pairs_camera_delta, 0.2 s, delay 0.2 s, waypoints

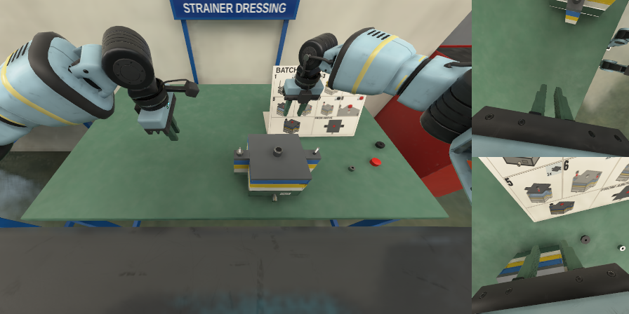R 213 -168 590, 0 52 86, 100 -1 1, 42. L -175 -67 445, 1 45 89, 1 89 -45, 16. Base. Head 0 54. Camera 568, 0 -58 -81

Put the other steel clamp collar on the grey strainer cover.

R: position x=+40 y=+19 z=+60 rotation rx=+0.2 ry=+0.1 rz=+0.0 grip=+1 | L: position x=+1 y=+1 z=+0 rotation rx=-0.1 ry=+0.0 rz=-0.4 | base forward=+0 left=+0 turn_left=+0.0 | head pan=-0.1 tilt=+0.0
